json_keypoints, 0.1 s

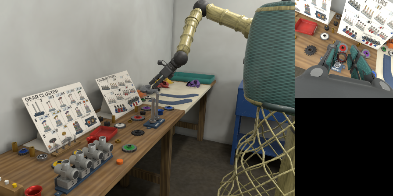R 712 4 264, 69 6 -72, 10 -99 1, 31. Base. Camera 150 1389 601, 39 -88 -28, -91 -41 2
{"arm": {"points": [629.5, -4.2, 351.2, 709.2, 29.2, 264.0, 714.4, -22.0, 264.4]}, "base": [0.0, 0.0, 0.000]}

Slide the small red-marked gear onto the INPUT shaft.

{"arm": {"points": [633.4, 22.5, 345.7, 714.6, 42.5, 258.9, 717.1, 21.9, 259.0]}}
